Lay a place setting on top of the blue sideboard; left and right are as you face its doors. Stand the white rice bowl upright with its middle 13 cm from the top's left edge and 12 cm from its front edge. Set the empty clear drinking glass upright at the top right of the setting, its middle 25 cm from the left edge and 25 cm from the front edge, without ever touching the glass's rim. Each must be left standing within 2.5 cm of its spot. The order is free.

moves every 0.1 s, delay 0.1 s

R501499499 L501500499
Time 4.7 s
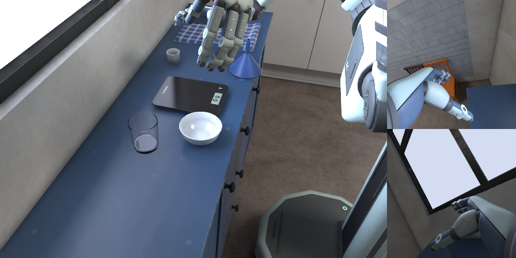C543 R500609466469502405409471529081t513490603i518589604m503590605r489590602e582579528 L500561352456590502480488597081t513510603i518411604m503411605r489410602e579536388

L498502501500501500500
L494506503500503500500
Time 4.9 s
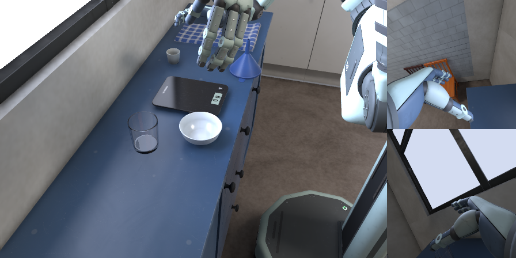C543 R500609466469502405409471529081t513490603i518589604m503590605r489590602e582579528 L500561352456590502480488597081t513510603i518411604m503411605r489410602e579536388

L487514507499507499500e493499487
L479521512499511499500e490499481
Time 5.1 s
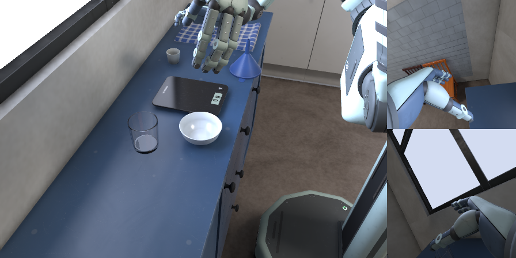C543 R500609466469502405409471529081t513490603i518589604m503590605r489590602e582579528 L498563353457590503483488598081t513510603i518411604m503411605r489410602e578536388

L473529516499514500500e488499474
L470535518499517501500e488500469
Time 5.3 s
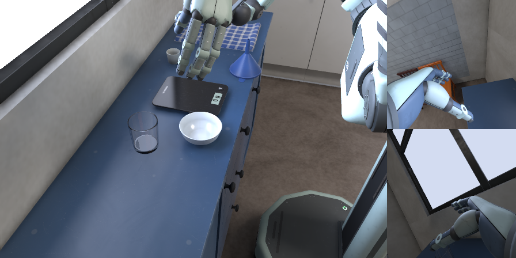C543 R500609466469502405409471529081t513490603i518589604m503590605r489590602e582579528 L492568356458591506492490599081t513510603i518411604m503411605r489410602e576536384

L472538519500519502500
L475540519501519504500
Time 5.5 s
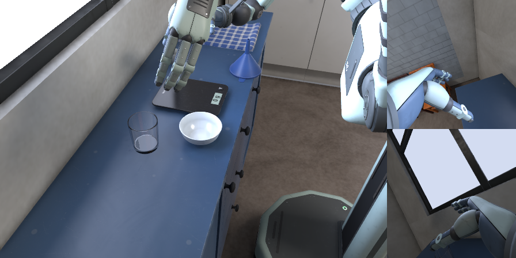C543 R500609466469502405409471529081t513490603i518589604m503590605r489590602e582579528 L486576361459590511505490599081t513510603i518411604m503411605r489410602e574535377

L479541518502519505500
L482541516503519506500
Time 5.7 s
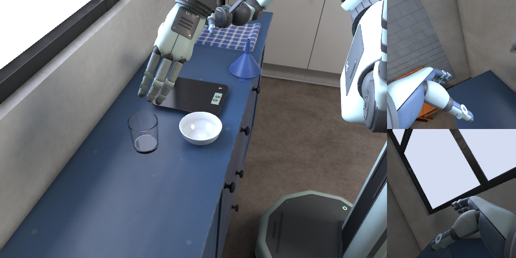C543 R500609466469502405409471529081t513490603i518589604m503590605r489590602e582579528 L480585366458589518519490598081t513510603i518411604m503411605r489410602e572536370

L486541514504518508500
L489541513505517509500
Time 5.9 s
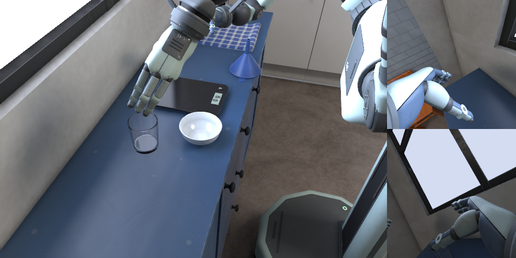C543 R500609466469502405409471529081t513490603i518589604m503590605r489590602e582579528 L477594369457587526533489594081t513510603i518411604m503411605r489410602e570537363

L492540512506517509500
L495539512506517509500
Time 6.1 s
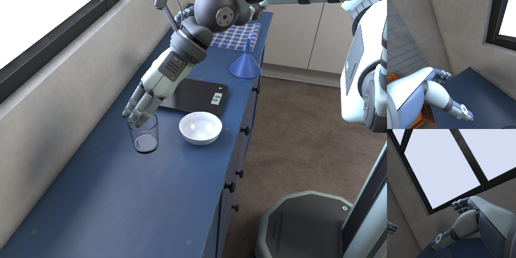C543 R500609466469502405409471529081t513490603i518589604m503590605r489590602e582579528 L474603373456582535546487588081t513510603i518411604m503411605r489410602e569539356

L497540514506516510500
L498540516506516510500
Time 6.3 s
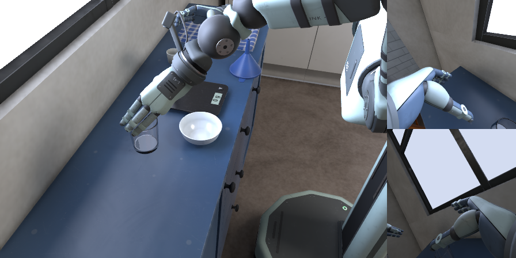C543 R500609466469502405409471529081t513490603i518589604m503590605r489590602e582579528 L473614377455576547560487579081t513510603i518411604m503411605r489410602e565544346

L499539518506515511500
L501539521505515511500
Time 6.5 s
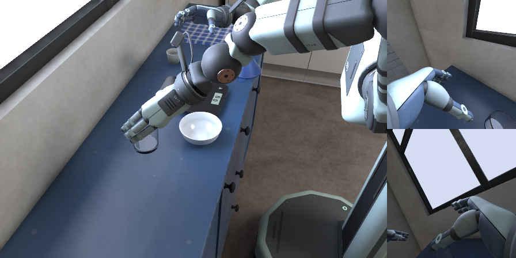C543 R500609466469502405409471529081t513490603i518589604m503590605r489590602e582579528 L473620380456572553567487573081t513510603i518411604m503411605r489410602e563546343

L504538524505515511500e474532478
L506535527505514511500e473534481
